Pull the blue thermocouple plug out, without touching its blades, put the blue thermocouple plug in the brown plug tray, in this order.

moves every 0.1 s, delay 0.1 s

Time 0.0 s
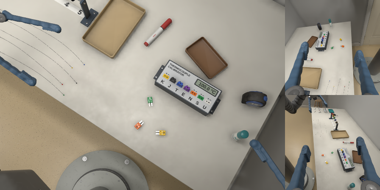C576 R540636249441538571565470570124e567687171 L446658312583549473452536420124e351689293

hold
R500506505
R499514512500500500460
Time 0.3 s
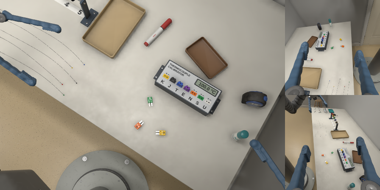C576 R540636249441538571565470570124e567688171 L446657312583549473452536420124e351689293

R498526523500500500460
R498536533500500500460
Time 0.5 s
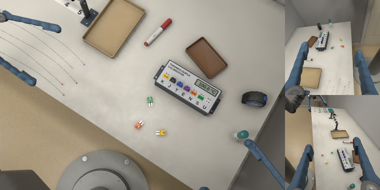C576 R540640252440538571565470570084e565690171 L446657312583549473452536420124e351689293

R498544541499500499460e482520508
R498549546497500498460e483517511
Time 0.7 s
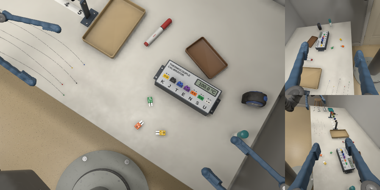C576 R540647259440538571564470571049e563693172 L446657312583549473452536420124e351689293

R498552548493500495475e492507514
R498554548488500492500e504494518
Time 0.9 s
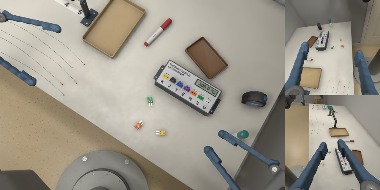C576 R539658269441543568563472572024e560695174 L446657312583549473452536420124e351689293

R499554548484500489500e512484523
R499554548482500487500e514479530
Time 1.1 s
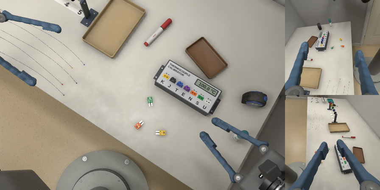C576 R539667277443553563561475575024e562693178 L446657312583549473452536420124e351689293

R500554548481500486500e513477535
R500555547481500486500e510476540
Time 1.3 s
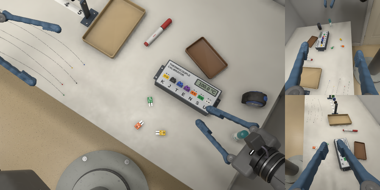C576 R539674283446561558559478578024e564689183 L446657312583549473452536420124e351689293

R500555546480500486500e506476544
R499556545480500487500
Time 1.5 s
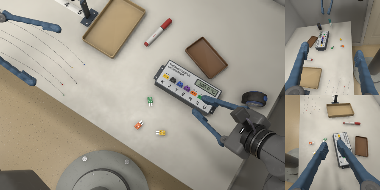C576 R539686293452573548557484581024e566685190 L446657312583549473452536420124e351689293

R498556544481500487500e501472548
R497557543481500486500e499469549
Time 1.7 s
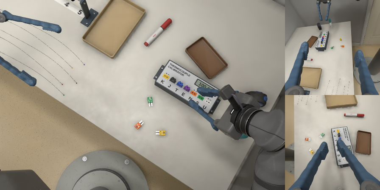C576 R538693299455579541556489582024e566681199 L446658312583549473452536420124e351688293

R497555538482500486500e497467547
R497551533484500487500e491472546
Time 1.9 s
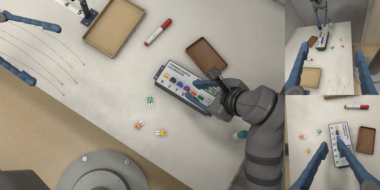C576 R537703306461587532554494584024e565676207 L446658312583549473452536420124e351688293

R497543526487500490500e489478539
R497533519490500492500e490482530
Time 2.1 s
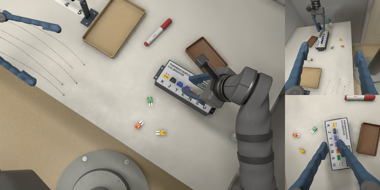C576 R536712311468592522554499584024e563672214 L446658312583549473452536420124e351688293

R498521512e494487520
R499511506497501497500
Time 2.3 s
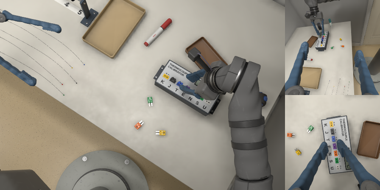C576 R536715313470593519553500584024e562669218 L446658312583549473452536420124e351689293

R500504502
hold
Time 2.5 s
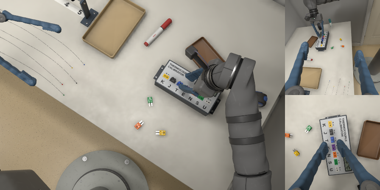C576 R536716314471594518554500584024e562668219 L446657312583549473452536420124e351689293

hold
R498507501
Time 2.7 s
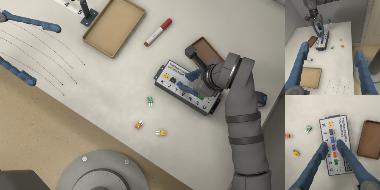C576 R536716314471594518554500584024e562668219 L446657312583549473452536420124e351689293

R494514503
R492520504
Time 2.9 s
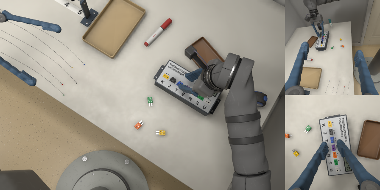C576 R535718314471594518554500584024e561669219 L446657312583549473452536420124e351689293

R492522505
R493520504
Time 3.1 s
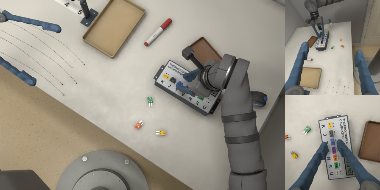C576 R534722315471594518554500584024e560671220 L446657312583549473452536420124e351689293

R494517504
R496511502
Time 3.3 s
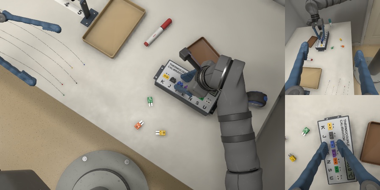C576 R533725315471594518554500584024e558672221 L446658312583549473452536420124e351689293

R498507502
hold
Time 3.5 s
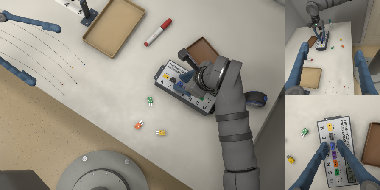C576 R532726316471594518554500584024e558673221 L446657312583549473452536420124e351689293

hold
hold
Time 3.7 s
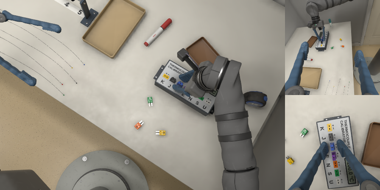C576 R532727316471594519554500584024e558673221 L446657312583549473452536420124e351689293

R500500499500500500476
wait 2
R500500500
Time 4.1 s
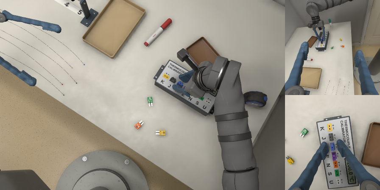C576 R532727316471594519554500584019e558673221 L446657312583549473452536420124e351689293

hold
hold
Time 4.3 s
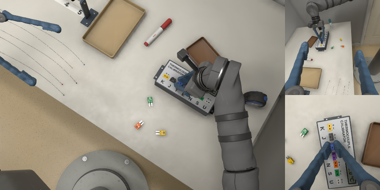C576 R532727316471594519554500584006e558673221 L446657312583549473452536420124e351689293

hold
R500498500
R500495500
R500489500
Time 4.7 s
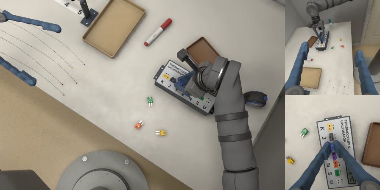C576 R532726316471594518554500584006e558673221 L446658312583549473452536420124e351689293

R500483500
R500478500
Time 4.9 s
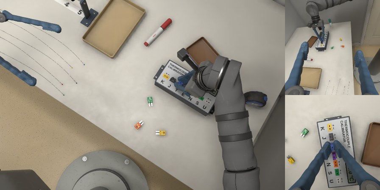C576 R532723316471594519554500584006e558672221 L446657312583549473452536420124e351689293

R500478500
R500480500
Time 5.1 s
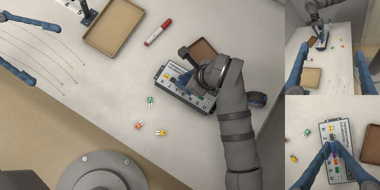C576 R532720316471594519554500584006e559670221 L446657312583549473452536420124e351689293

R500483500e502494503
R500489500
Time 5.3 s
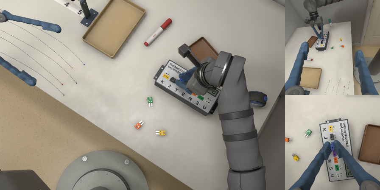C576 R532717316471594519554500584006e560668221 L446657312583549473452536420124e351689293

R500495500
hold
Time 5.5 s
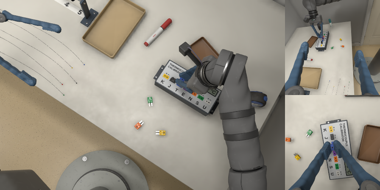C576 R532716316471594519554500584006e560668222 L446657312583549473452536420124e351689293

hold
hold
R506498507502500498500
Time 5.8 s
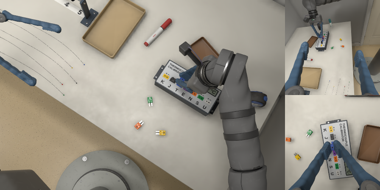C576 R532716316471594519554500584006e560668222 L446657312583549473452536420124e351689293

R513495514504500497500
R523495525508500495500
